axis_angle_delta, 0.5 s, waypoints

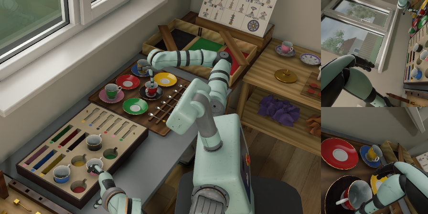R 434 -558 103, 0 0 -100, 20 -98 0, 78, tips 12 -6 105, 20 84 105, 5 85 106. L 471 310 330, 58 -26 -77, -30 81 -50, 81, tips 13 10 103, 18 -89 104, 3 -90 105. Camera 241 1026 1259, 7 -77 -64, -99 -15 7

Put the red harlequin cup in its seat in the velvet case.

right position: -0.2 0.2 -4.4; rotation: -0.66 -0.75 0.01 0.4; gripper: 7.8; thumb: 0.0 0.1 0.0; index: 0.0 -0.2 0.0; middle: 0.0 -0.1 0.0
left position: 0.0 0.0 0.0; thumb: 0.0 0.0 0.0; index: 0.0 0.0 0.0; middle: 0.0 0.0 0.0
